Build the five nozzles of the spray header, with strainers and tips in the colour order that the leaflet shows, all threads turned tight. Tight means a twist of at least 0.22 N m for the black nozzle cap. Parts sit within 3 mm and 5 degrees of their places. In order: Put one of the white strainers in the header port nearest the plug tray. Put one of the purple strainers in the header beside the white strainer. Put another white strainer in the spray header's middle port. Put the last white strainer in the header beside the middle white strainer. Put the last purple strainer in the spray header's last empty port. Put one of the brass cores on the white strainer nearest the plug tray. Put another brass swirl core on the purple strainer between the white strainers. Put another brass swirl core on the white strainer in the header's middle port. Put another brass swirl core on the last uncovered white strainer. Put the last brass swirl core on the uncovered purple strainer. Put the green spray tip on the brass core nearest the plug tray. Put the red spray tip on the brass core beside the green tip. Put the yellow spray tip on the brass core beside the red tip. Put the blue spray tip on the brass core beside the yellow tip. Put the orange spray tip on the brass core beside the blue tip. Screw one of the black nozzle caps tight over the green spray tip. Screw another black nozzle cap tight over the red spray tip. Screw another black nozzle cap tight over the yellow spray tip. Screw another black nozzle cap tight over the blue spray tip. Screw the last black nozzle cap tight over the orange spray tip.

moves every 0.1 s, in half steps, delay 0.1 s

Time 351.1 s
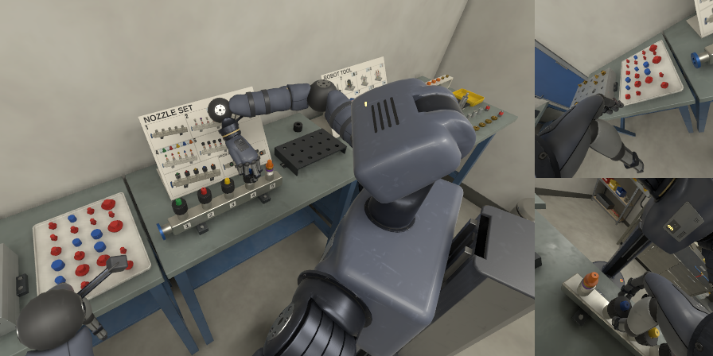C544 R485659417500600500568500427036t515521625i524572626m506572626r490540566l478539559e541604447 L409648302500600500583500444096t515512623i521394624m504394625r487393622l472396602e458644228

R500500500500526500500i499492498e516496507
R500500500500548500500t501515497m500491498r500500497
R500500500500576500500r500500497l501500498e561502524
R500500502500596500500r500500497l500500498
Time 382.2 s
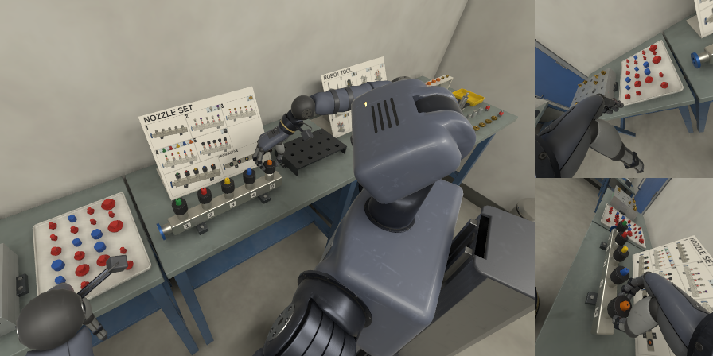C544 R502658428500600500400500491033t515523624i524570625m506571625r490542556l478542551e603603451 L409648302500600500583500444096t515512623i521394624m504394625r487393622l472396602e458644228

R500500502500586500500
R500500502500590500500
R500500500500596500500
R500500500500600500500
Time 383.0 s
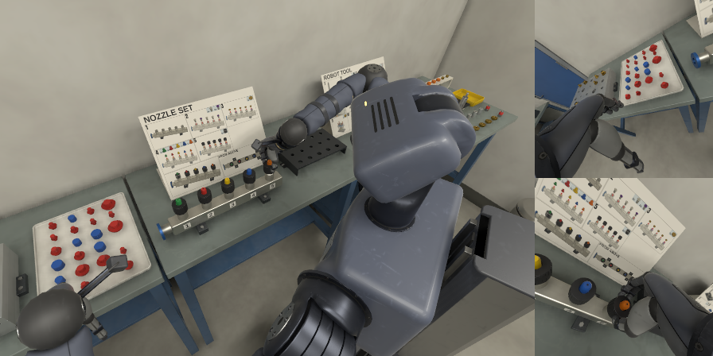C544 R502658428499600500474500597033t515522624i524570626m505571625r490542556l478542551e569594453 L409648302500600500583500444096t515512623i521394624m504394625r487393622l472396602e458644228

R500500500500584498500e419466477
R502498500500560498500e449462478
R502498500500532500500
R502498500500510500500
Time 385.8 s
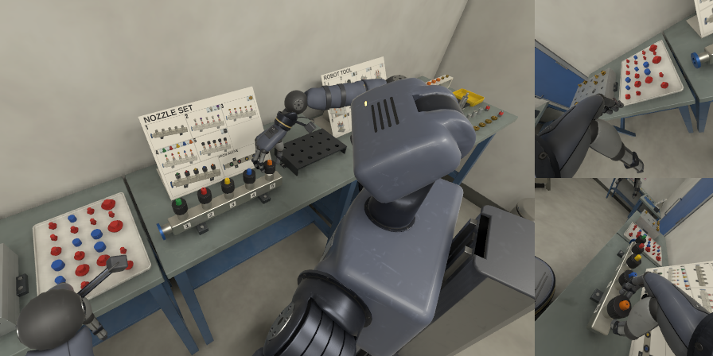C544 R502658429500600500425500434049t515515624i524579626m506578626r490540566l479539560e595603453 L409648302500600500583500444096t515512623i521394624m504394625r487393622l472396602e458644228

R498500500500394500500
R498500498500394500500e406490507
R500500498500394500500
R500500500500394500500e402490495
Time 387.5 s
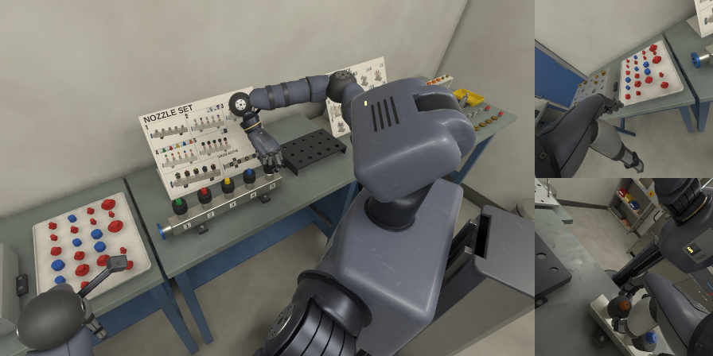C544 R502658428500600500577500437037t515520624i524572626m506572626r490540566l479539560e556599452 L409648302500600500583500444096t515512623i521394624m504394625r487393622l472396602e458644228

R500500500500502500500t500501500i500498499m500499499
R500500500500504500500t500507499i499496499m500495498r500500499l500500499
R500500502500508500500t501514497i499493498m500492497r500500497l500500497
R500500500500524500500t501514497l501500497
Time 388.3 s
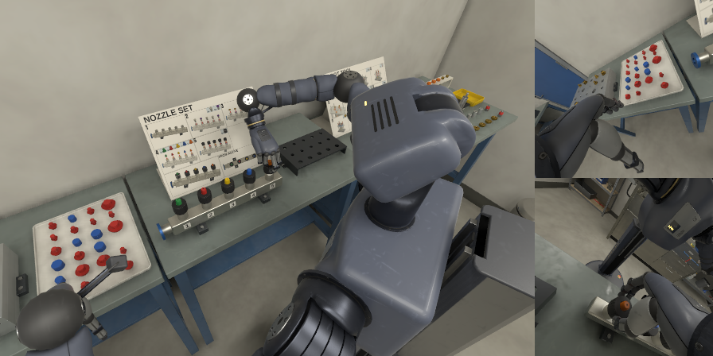C544 R502658428501600500535500406034t515522624i524570625m506571625r490540561l479540555e566600454 L409648302500600500583500444096t515512623i521394624m504394625r487393622l472396602e458644228

R500500502500604502500t501516496i499491498m500490497r500501497l500500498e594508507
R500500502500604502500t502518496i499490498l500500498
R500500502500606500500t502520495i499489497m500488496r500501497l500500498e596504495
R500500502500606500500l500501498
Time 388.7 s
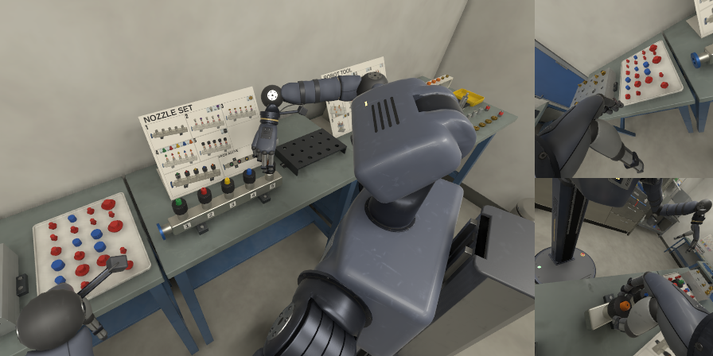C544 R502658428501600500460501408033t515522624i524570625m506571625r490541558l479540553e586602455 L409648302500600500583500444096t515512623i521394624m504394625r487393622l472396602e458644228

R500500502500604502500r500501498
R500500502500596502500m499489497e572506486
R500500502500586502500
R500500502502580500500r500502499l500501499
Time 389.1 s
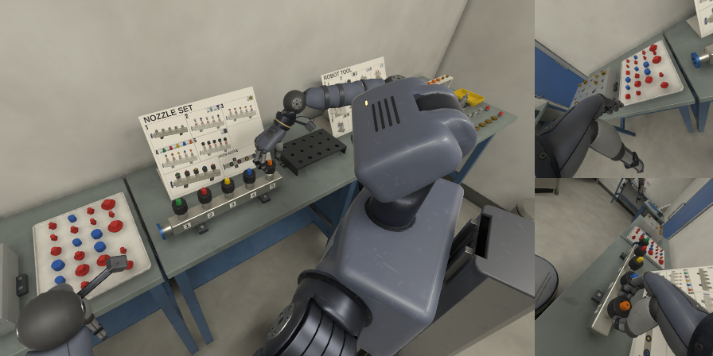C544 R502659428500600499410500456033t515522624i525569625m506570625r490541556l478541551e600603452 L409648302500600500583500444096t515512623i521394624m504394625r487393622l472396602e458644228

R500500502502578500500
R500500502500578500500
R502500502500582500500e492506502
R502500502500586500500
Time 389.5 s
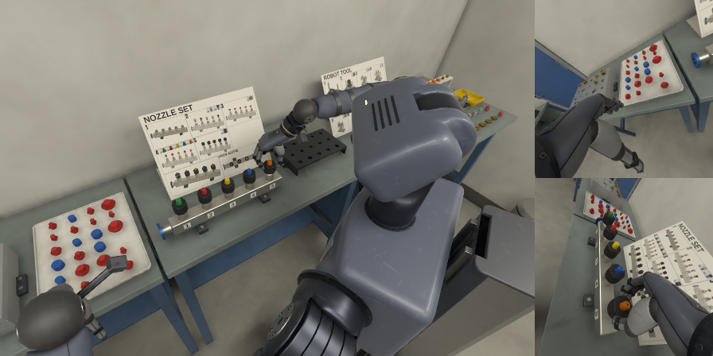C544 R502659428500600500401500512033t515522624i525570625m506571626r490543556l478542551e602604451 L409648302500600500583500444096t515512623i521394624m504394625r487393622l472396602e458644228

R500500502500590500500
R500500500500598500500
R500500500500604500500
R500500500500606500500
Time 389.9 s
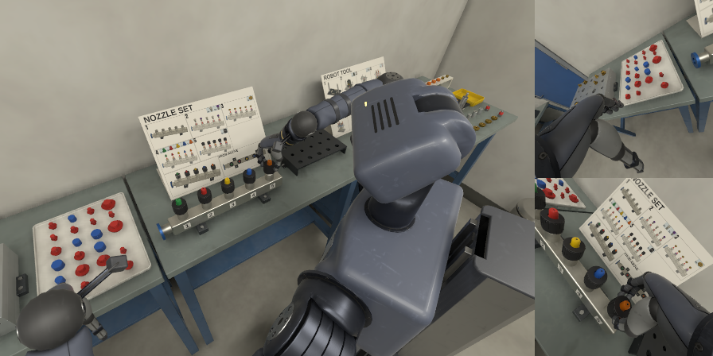C544 R502659428500600499432500573033t516522624i525570625m506570626r490543556l478542551e587599454 L409648302500600500583500444096t515512623i521394624m504394625r487393622l472396602e458644228

R500500500500606498500
R500500500500606498500e380474490
R502500500500600498500e397454477
R502500500502584498500e421446472
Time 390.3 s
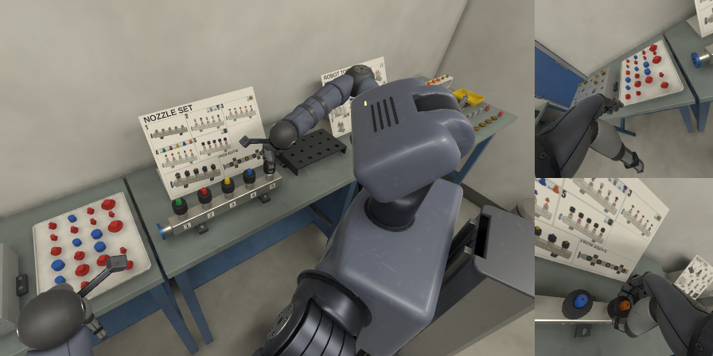C544 R502659428499600499501501600033t515522624i525569625m506570625r490543556l478542551e563593452 L409648302500600500583500444096t515512623i521394624m504394625r487393622l472396602e458644228

R502498500502560498500t502518496i498490498m500490497e447458476
R502498500500530500500t501514497i498492499m500492498
R502500500498510500500
hold
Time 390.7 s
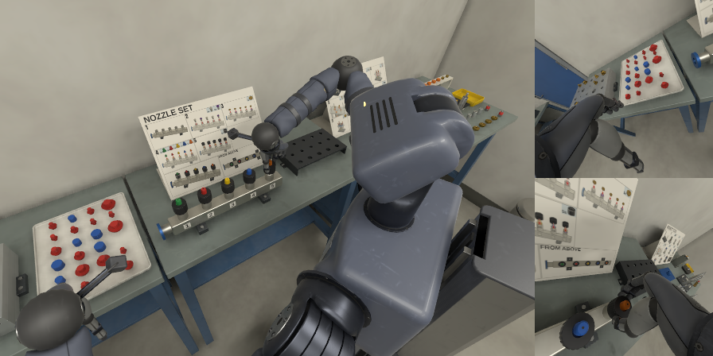C544 R502659429499600500529500596034t515521624i524569626m506570626r490543556l478542551e557588449 L409648302500600500583500444096t515512623i521394624m504394625r487393622l472396602e458644228

Rt501515497
Rt501509499i499495499m500495499
R502500500500498500500t500502500i500499500m500499500
Rt500499500i500501500m500501500
R500500500500498500500t500498500i500503500m500503500
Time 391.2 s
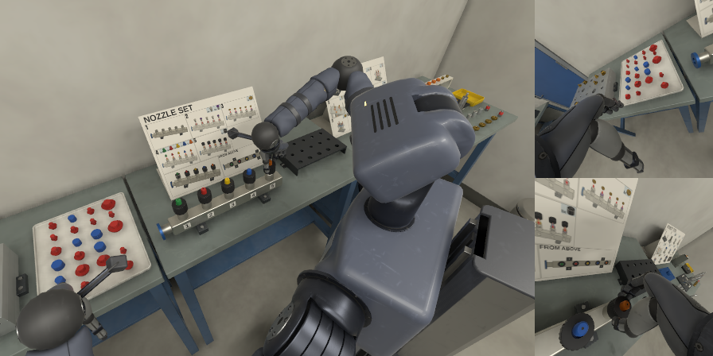C544 R502659429500600500528500596036t515520625i524570626m506571626r490543556l478542551e557588449 L409648302500600500583500444096t515512623i521394624m504394625r487393622l472396602e458644228

R500500500500490500500t500497500i500504500m500504500
R500500500500472500500t500494500i500508500m500507500r500499501l500499501
R500500500500448500500r500499502l501497503e540496509
R502500500500420500500t500498499m500504499r500498506l500499504
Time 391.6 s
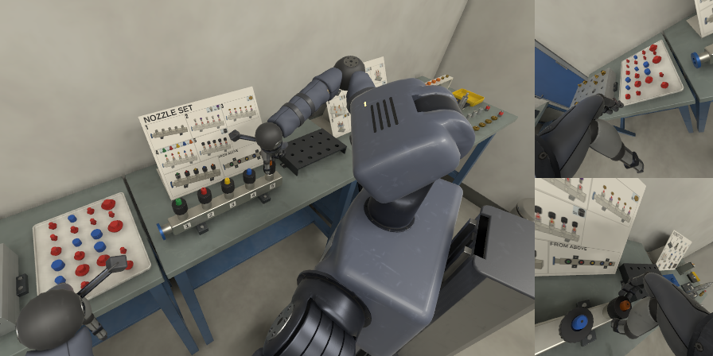C544 R502659429500600500508500600048t515515625i524577626m506578626r490542556l478541552e561588450 L409648302500600500583500444096t515512623i521394624m504394625r487393622l472396602e458644228

R502498500500402500500t500500499i500501499m500501499r500499504l501498504
R502498500500396502500t500501500r500497505l500499505e619528516
R502498502498396502500r500498504
R502500500498396500500l500500504
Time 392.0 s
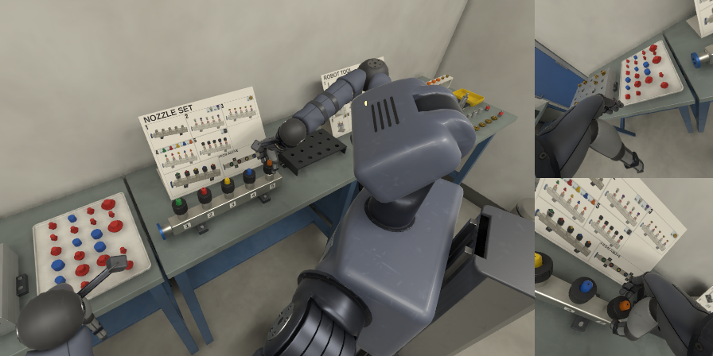C544 R502659428501600499439501579049t515515624i524578625m506578625r491539563l478539557e584593453 L409648302500600500583500444096t515512623i521394624m504394625r487393622l472396602e458644228

R500500500500400502500l501500502
R500500500500406502500r500501501e582534487
R500500502500412502500r500501501
R498498502498418502500
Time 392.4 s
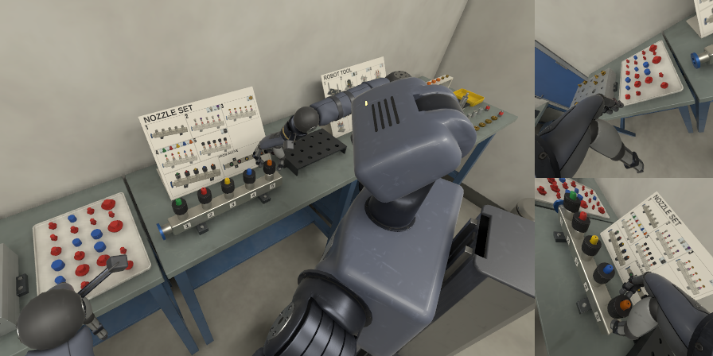C544 R502659428501600500402501521049t515515624i524578625m506578625r491540565l479539559e601601451 L409648302500600500583500444096t515512623i521394624m504394625r487393622l472396602e458644228

R498500502498420502500r499501501
R498498502498422502500
R500498502500420500500
R500500500500418500500
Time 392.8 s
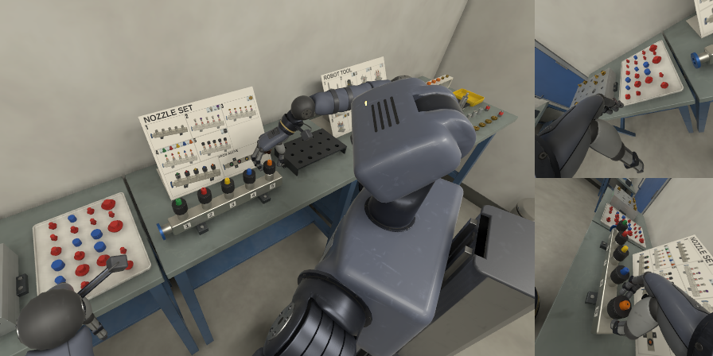C544 R502658429501600500407501464049t515515624i524578625m506578625r490540566l479539559e601602452 L409648302500600500583500444096t515512623i521394624m504394625r487393622l472396602e458644228

R500502500500414500500
R500500500500404500500
R500500500498396500500e418488513
R498500498498394500500
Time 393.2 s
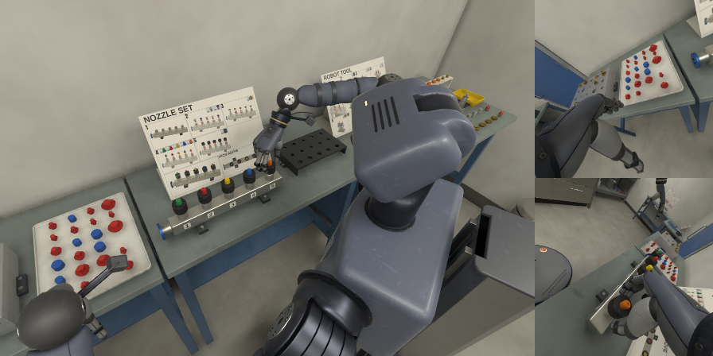C544 R502659429500600500451500413049t515515624i524578625m506578625r490540566l479539559e589601454 L409648302500600500583500444096t515512623i521394624m504394625r487393622l472396602e458644228

R498500498500394500500
R500500498500394500500e404496501
R500500500500394500500
R500500502502394500500e410492489
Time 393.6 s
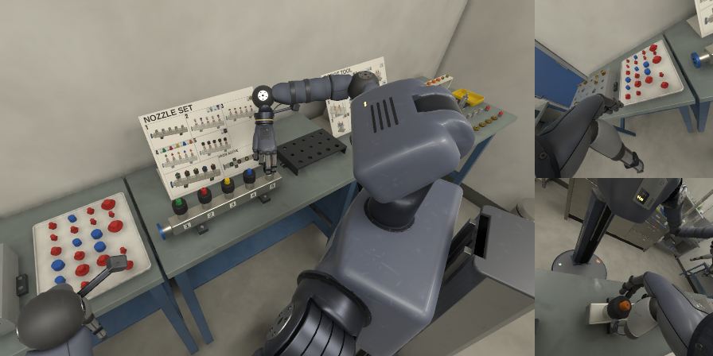C544 R502658428499600499526499404049t515515624i524578625m506578625r490540566l479539559e569601454 L409648302500600500583500444096t515512623i521394624m504394625r487393622l472396602e458644228

R500502500502402498500
R500500500502418498500e440492486
R500500500502442500500
R502498502502472500500
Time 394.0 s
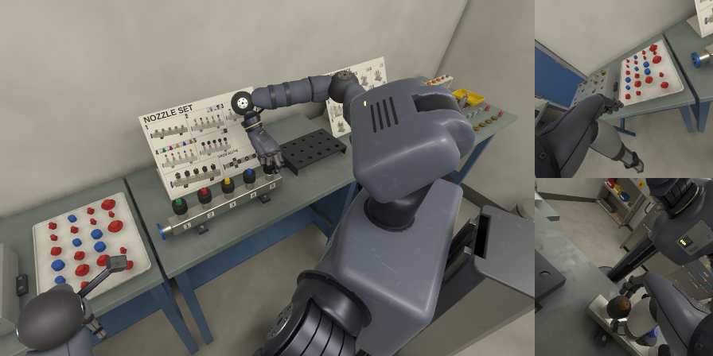C544 R502659428500600499576500435049t515515624i524578625m506578625r490540566l479539559e556599452 L409648302500600500583500444096t515512623i521394624m504394625r487393622l472396602e458644228

hold
hold
hold
Rt500505500i500495500m500495500
R500500500500502500500
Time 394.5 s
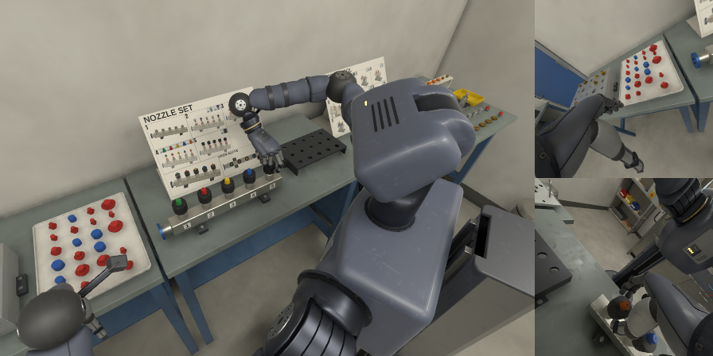C544 R502658429500600500578500438049t515515624i524578625m506578625r490540566l479539559e556599451 L409648302500600500583500444096t515512623i521394624m504394625r487393622l472396602e458644228

Rm500495500
R500500500500502500500t500504500i500496500m500495500
R500500500t500504500i500496500m500495500
R500500500500502500500i500496500m500495500
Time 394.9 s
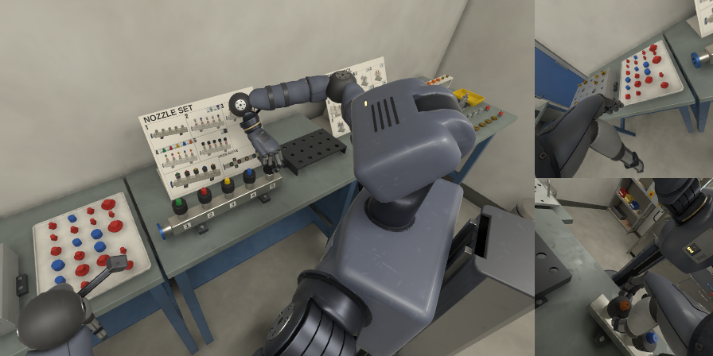C544 R502658428500600500577500437038t515520625i524573625m506572625r490540566l479539559e556599452 L409648302500600500583500444096t515512623i521394624m504394625r487393622l472396602e458644228

R500500500500504500500i499500500m500499499
R500500500500508500500t500511498i499497499m500496498r500500499l500500499
R500502500500524500500t501518496i499493499m500492497r500500497l500500497
R500502500500546500500t502520495i499491498m500490497l501500497e530500507
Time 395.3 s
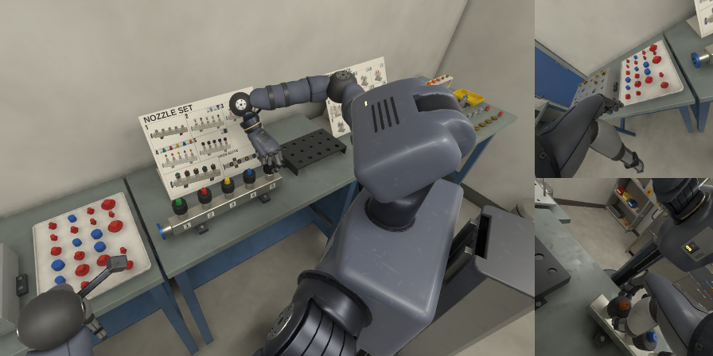C544 R502659429500600500574500433035t515521625i524572625m506572625r490540565l479539559e557600452 L409648302500600500583500444096t515512623i521394624m504394625r487393622l472396602e458644228

R502500500500572500500t502520495i499490498m499489497r500500497
R502500500500594500500r500500497l501501497e570500512
R502500500500604500500t502520495
R500500500500604502500r500500497
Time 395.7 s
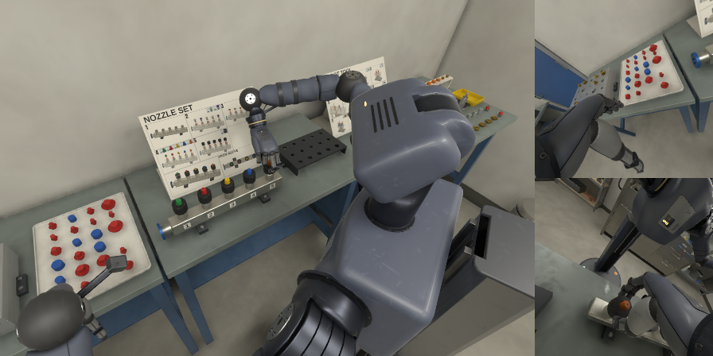C544 R502659429501600500526500403034t515522624i524571625m506571625r490540561l479540555e571600454 L409648302500600500583500444096t515512623i521394624m504394625r487393622l472396602e458644228

R500500500500604502500r500501497l500500498e598506501
R500500500500606502500
R500500500500606500500
R500500502500604500500m500490497r500501498l500501498
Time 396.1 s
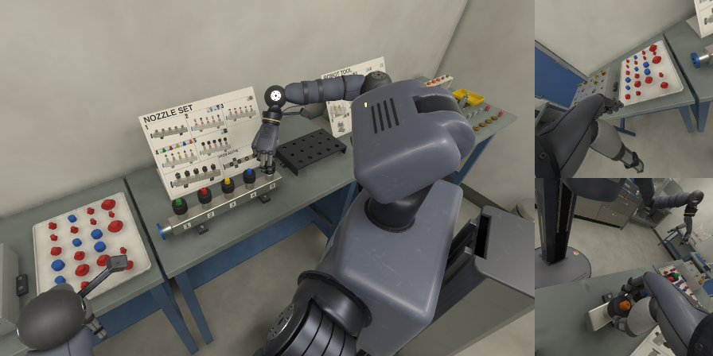C544 R502659428501600500460500408034t515522624i524571625m506571625r490541558l479540553e586601454 L409648302500600500583500444096t515512623i521394624m504394625r487393622l472396602e458644228

R500500502500594502500e570504486
R500500500500586502500
R500500500500580500500r500501499l500501499
R500500500500578500500
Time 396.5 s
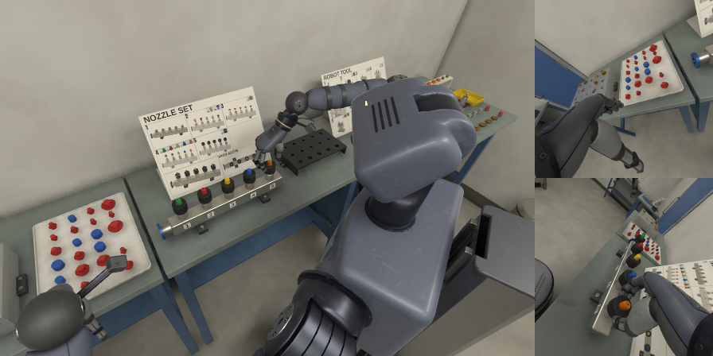C544 R502659428500600500407500462034t515522624i524571625m506571625r490542557l478541551e602603451 L409648302500600500583500444096t515512623i521394624m504394625r487393622l472396602e458644228

R500500500500578500500e508508498
R500500500500582500500e492512504
R500500502500586500500
R500500502500592500500
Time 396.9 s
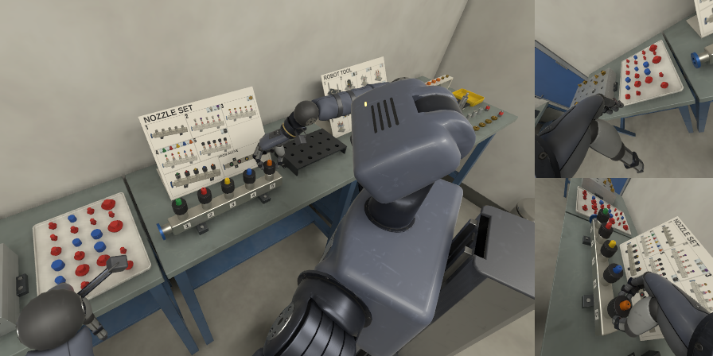C544 R502659428500600500401500512034t515522624i524571625m506571625r490542556l478542551e603604451 L409648302500600500583500444096t515512623i521394624m504394625r487393622l472396602e458644228

R500500502500598500500
R498500500500604500500
R498500500500606500500e376462506
R500500502500606498500
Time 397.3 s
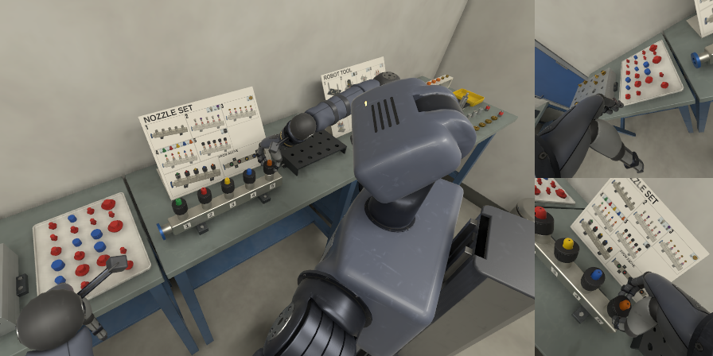C544 R502659428499600499439500580034t515522624i524571625m506571625r490542556l478542551e581598454 L409648302500600500583500444096t515512623i521394624m504394625r487393622l472396602e458644228

R500500502500606498500e380472488
R500500500500600498500e395464479
R500500500500584498500e419450473
R500500502500562498500e447460478
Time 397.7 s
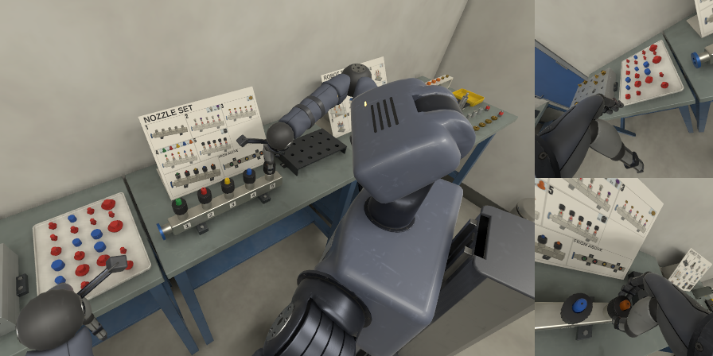C544 R502659428499600500508500600034t515522624i524571625m506571625r490542556l478542551e560591450 L409648302500600500583500444096t515512623i521394624m504394625r487393622l472396602e458644228

R500500502500532500500
hold
R502500502
hold
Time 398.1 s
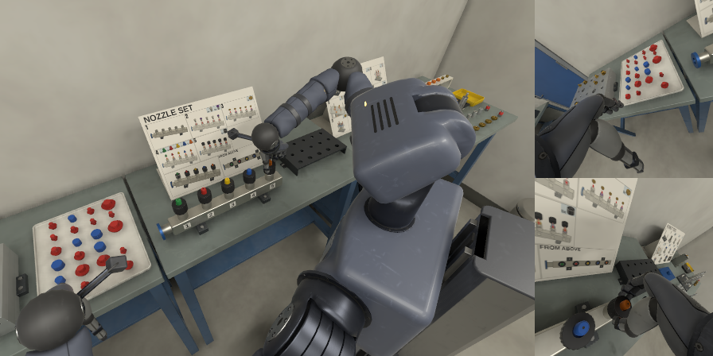C544 R502659428499600500528500596034t515522624i524570625m506570625r490542556l478542551e557588449 L409648302500600500583500444096t515512623i521394624m504394625r487393622l472396602e458644228

Rt502513497i499495499m500494498
R500500502500498498500t500502500i500499500m500499500
Rt500499500i500501500m500501500
Rt500498500i500503500m500503500
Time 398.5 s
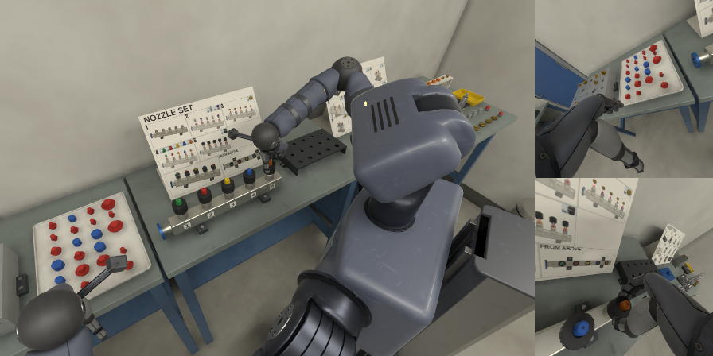C544 R502659429500600500528500596036t515520625i524571625m506571625r490542556l478542551e556588449 L409648302500600500583500444096t515512623i521394624m504394625r487393622l472396602e458644228

R500500500500492500500t500497500i500504500m500504500
R500500500500472500500t500495500i500506500m500506500r500499501l500499501
R502500500498446500500m500505500r500497503
R502500500498420500500t500498500r500498506l500499504e573508516
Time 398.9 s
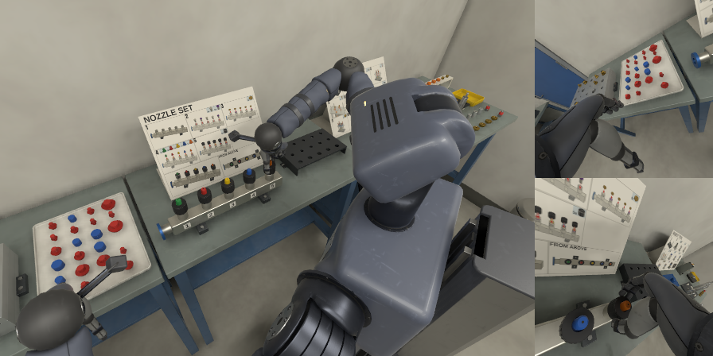C544 R502659429500600500507500600047t515515625i524577625m506577625r490541557l478541551e561589450 L409648302500600500583500444096t515512623i521394624m504394625r487393622l472396602e458644228

R502500500500402502500l501499504
R502500500500396502500i500501500l501499506e614524512
R502500500500396500500r500500502
R502498498500396500500r500500502l500499504
